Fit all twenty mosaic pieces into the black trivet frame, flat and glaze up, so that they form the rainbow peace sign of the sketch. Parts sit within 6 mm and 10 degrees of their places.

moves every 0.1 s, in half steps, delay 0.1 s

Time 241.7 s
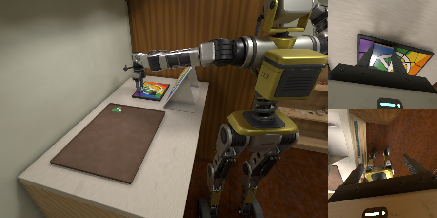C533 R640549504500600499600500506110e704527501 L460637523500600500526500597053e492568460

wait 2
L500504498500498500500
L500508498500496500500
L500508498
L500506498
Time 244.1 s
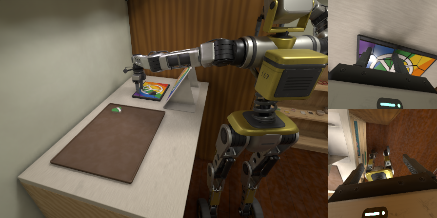C533 R640549504500600499600500506110e704527501 L459640522500600500524500597059e493570460

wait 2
L502492498
L503484492500498500504
L510478475
L519476458
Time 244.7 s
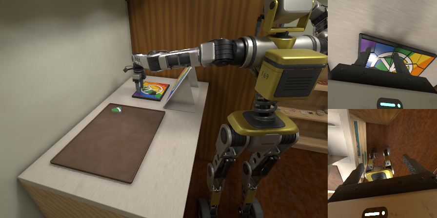C533 R640549505500600499600500506110e704527501 L461637520500600500524500597063e491568456

L528480434
L538488413
L537496392500498500500
L527500379500498498503
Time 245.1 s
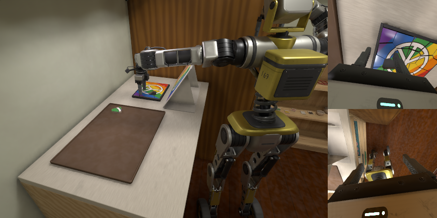C533 R640549504500600499600500506110e704527501 L467634501499600500523500597063e485555435

L497500374500498498500
L461500383500498498497
L424500403500498498500
L396500427
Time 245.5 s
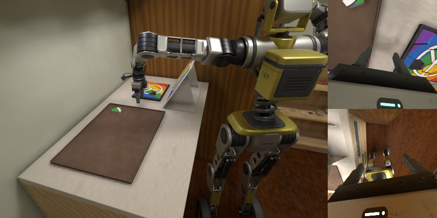C533 R640549504500600499600500506110e704527501 L460634476500600501522499598062e486540422

L391500447498498500500
L401500462
L423504476500498500500
L446510484
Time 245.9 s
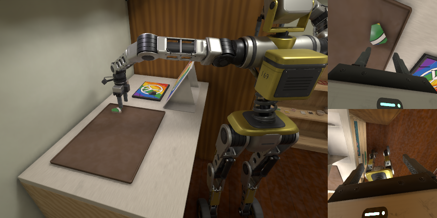C533 R640549504500600499600500506110e704527501 L438634467501600500520500598062e485545425

L467510491
L484508498
L494506499
hold
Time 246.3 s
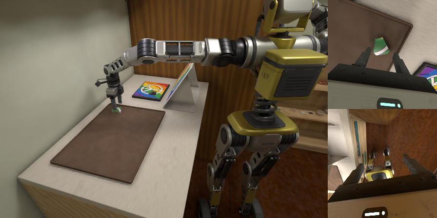C533 R640549504500600499600500506110e704527501 L434636466500600500520500598062e485548427

hold
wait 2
L498500500
L496504501500498500500
L496510501
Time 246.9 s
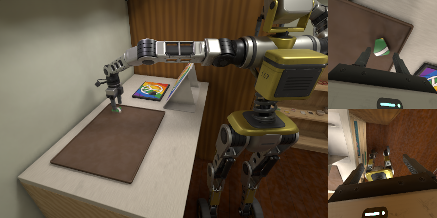C533 R640549504500600499600500506110e704527501 L433637466500600500519500598062e485549428

L496512501
L498516500
L500520500
L500516500
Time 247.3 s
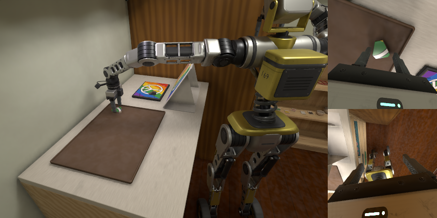C533 R640549504500600499600500506110e704527501 L433640466500600500519500598062e485551429

L500508500
hold
hold
L500500500500500502479
hold
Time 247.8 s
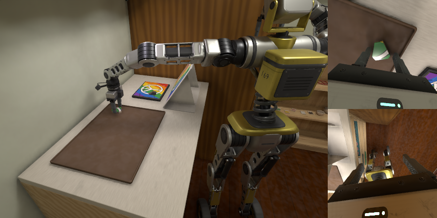C533 R640549504500600499600500506110e704527501 L433641466500600500519500598062e485552430

hold
hold
L500496500
L500488500
L500476500
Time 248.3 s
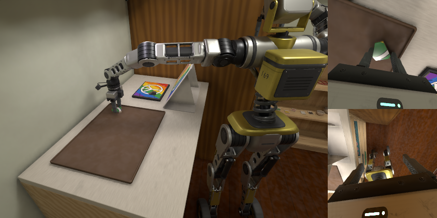C533 R640549504500600499600500506110e704527501 L433641466499600500519500598049e485551429

L500470500
L500474500
hold
hold
